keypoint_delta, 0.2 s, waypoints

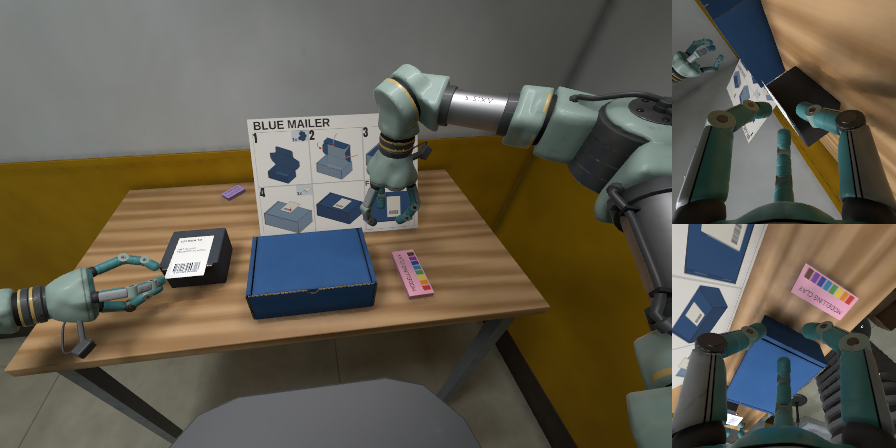R 104 391 469, 0 100 4, 13 4 -99, 48, tips 0 -32 147, 28 16 147, -28 16 147. L -353 458 347, 75 34 57, -27 94 -21, 33, tips 0 25 146, 21 -12 146, -21 -12 146. Base. Camera 1321, 0 67 74, 100 0 0

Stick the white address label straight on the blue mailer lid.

R500500500500500504501500495t500500500i500500500m500500500 L519501514502496501499506499t500497499i496502499m504502499 B500500500
